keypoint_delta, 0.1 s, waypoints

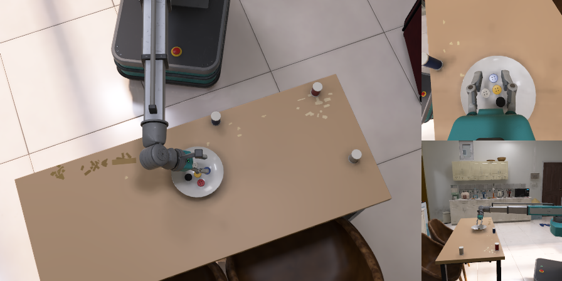R -30 1823 515, 74 67 8, 10 0 -99, 34. Camera 2656, 0 95 31, 100 1 0

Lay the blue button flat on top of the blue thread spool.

R498538500504497500504497500
